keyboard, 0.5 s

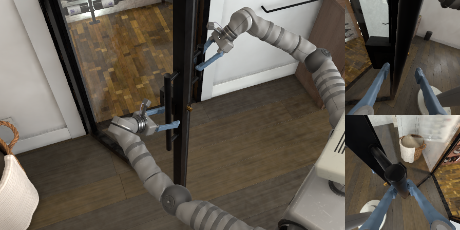R 101 1079 1047, -67 71 -24, -34 -1 94, 25. L -20 1204 867, 67 50 55, 63 0 -78, 77. Camera 2224, 0 81 59, 100 0 0

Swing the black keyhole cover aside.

R> x25 L> d22 f13 w10 e2
